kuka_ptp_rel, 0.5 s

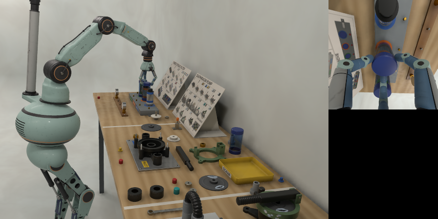R joints 6 36 74 1 63 -130, 584 -60 156, 0 0 -100, -56 83 0, 54, tips 0 -33 146, 33 18 146, -29 18 146. Torso joints 289. Base. Camera -825 -1632 641, 68 67 -30, 71 -70 5

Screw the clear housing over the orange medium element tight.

PTP_REL {A1 -0.09, A2 0.10, A3 -0.05, A4 -0.13, A5 -0.02, A6 62.81}
GRIP(36.1)
SET_thumb({thumb_x 0.0, thumb_y 16.5, thumb_z -6.3})
SET_index({index_x -19.2, index_y -9.6, index_z -9.7})
SET_middle({middle_x 17.4, middle_y -10.2, middle_z -9.5})
